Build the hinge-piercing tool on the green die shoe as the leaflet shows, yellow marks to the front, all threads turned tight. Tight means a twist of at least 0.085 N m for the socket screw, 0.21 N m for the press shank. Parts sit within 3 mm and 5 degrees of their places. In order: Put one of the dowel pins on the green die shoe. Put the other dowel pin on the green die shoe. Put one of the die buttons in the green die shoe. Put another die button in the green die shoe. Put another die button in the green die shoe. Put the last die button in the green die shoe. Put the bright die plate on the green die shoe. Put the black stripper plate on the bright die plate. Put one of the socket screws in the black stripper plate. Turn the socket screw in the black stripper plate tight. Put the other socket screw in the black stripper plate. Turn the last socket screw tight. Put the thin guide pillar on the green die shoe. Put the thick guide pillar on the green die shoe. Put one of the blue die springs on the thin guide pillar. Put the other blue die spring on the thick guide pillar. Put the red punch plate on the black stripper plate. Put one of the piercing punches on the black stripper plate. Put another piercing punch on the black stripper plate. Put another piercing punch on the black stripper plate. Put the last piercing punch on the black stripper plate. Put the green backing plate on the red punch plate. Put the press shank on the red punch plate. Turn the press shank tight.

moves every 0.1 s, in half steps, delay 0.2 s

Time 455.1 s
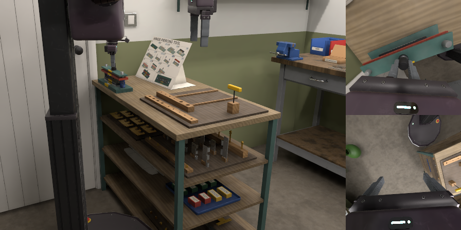C519 R516538511500600500483500599110e450451478 L412608773500600500490500401024e411481718

hold
hold
hold
hold
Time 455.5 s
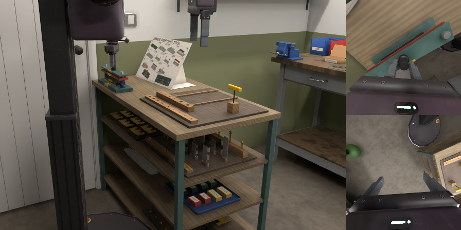C519 R516538511500600500483500599110e450451478 L412608774500600500486500401031e411481718

L498498498500450500500
L498498498500402500500
L498498498502386500500
L499498496502384500500e477510497
L499498496500382500500
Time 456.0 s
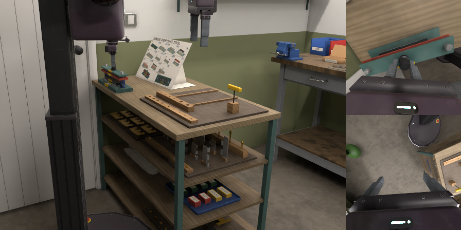C519 R516538511500600500483500599110e450451478 L412608774500600500533500406031e408482718

L498498498500382500500
L498498498500384500500
L500498498500384500500
L500498498500382500500
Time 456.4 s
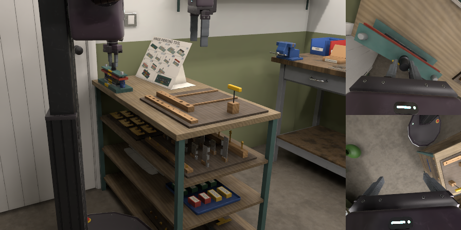C519 R516538511500600500483500599110e450451478 L412608774500600500594500467031e404484717

L498498498500384500500
L498498498500384502500e481518496
L498498498500384502500
L500498498500384500500
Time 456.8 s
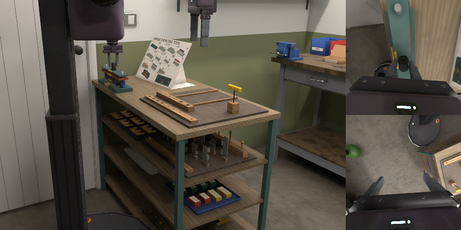C519 R516538511500600500483500599110e450451478 L412608774500600500585500553031e400487717

L497498497500382500500
L499498496500382500500
L500498498500384500500
L500498498500384500500
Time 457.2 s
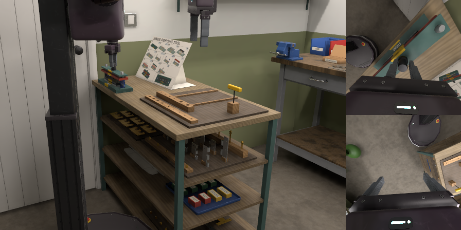C519 R516538511500600500483500599110e450451478 L412608774500600500511500599031e397490716

L498498498500384500500e485520495
L498496498500384502500
L498498498500382500500
L499498496500382500500
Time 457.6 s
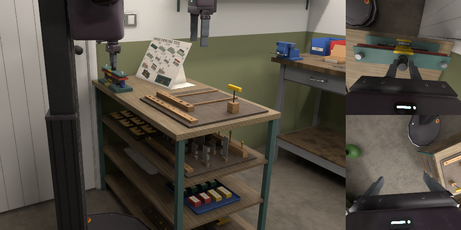C519 R516538511500600500483500599110e450451478 L412608774500600500430500571031e394494715

L499498496500384500500e487524495
L500498498500384500500
L498498498500392500469
L498498498500434500500
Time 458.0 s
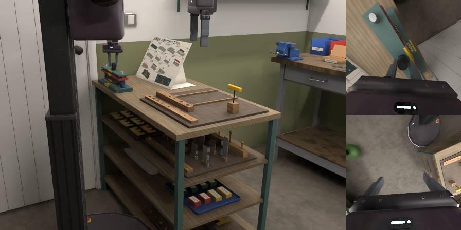C519 R516538511500600500483500599110e450451478 L412608774500600500401500489031e391499713

L498498498500478500500
hold
hold
L499498496
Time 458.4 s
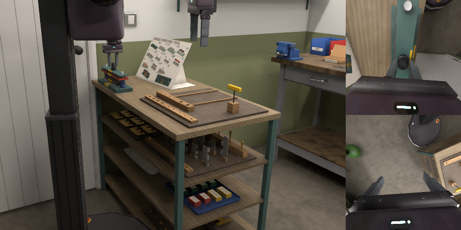C519 R516538511500600500483500599110e450451478 L412608774500600500413500450025e390501713

hold
hold
L499498496500546500500
L499498496500592500500e507486505
L499498496500606500500
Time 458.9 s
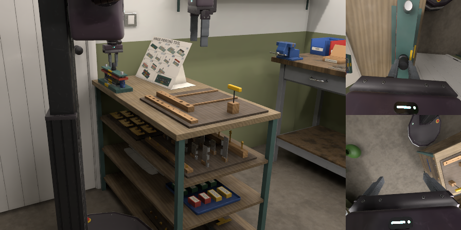C519 R516538511500600500483500599110e450451478 L412608774500600500407500463024e391500713

L497498497500606500500
L497498495500608500500
L495498495500608500500
L495498497500608500500
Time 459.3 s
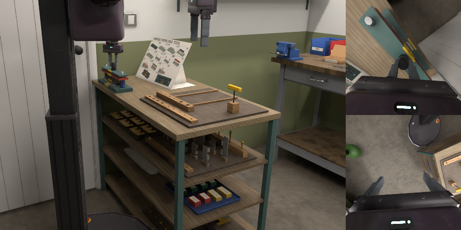C519 R516538511500600500483500599110e450451478 L412608774500600500409500542024e393495714

L493498497500608500500
L493498497500608502500
L494498499500608502500e516490507
L492498500500608502500
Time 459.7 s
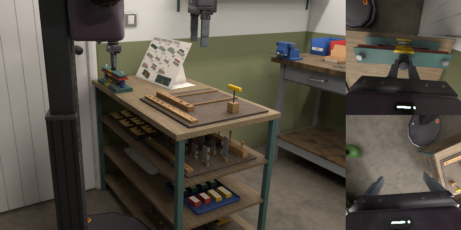C519 R516538511500600500483500599110e450451478 L413608773501600500470500595024e396491715

L492498500500608500500
L490498502500608500500
L491498504500608502500
L491498504500608502500
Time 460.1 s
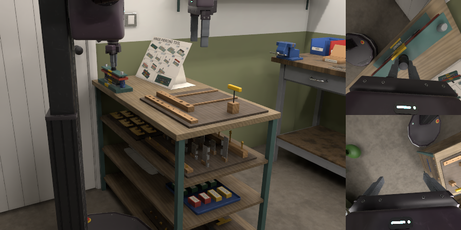C519 R516538510500600500483500599110e450451477 L413608773501600500550500587024e399488716

L491498504500608500500
L491498506502606500500e513492503
L493498506502606500500e511492502
L494498508502608500500e513494503
